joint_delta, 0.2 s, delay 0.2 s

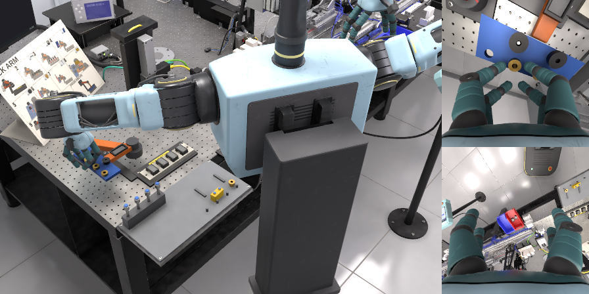R joints 37 119 -11 130 -53 95 120, 290 -347 496, 0 0 -100, 0 100 0, 112, tips 19 -66 131, 19 66 131, -19 66 131, -19 -66 131. L joints 63 68 -95 76 -94 58 -119, 449 467 111, 1 1 -100, -62 -78 -1, 27, tips 19 21 131, 19 -22 131, -19 -13 128, -19 12 129. Torso joints 922. Base. Camera -758 396 1180, 71 -22 -67, -30 -95 0

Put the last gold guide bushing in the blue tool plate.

R503501498501500500499500 L537559513655452558664501t500502500i500500500m500492502r500508502 B500500500
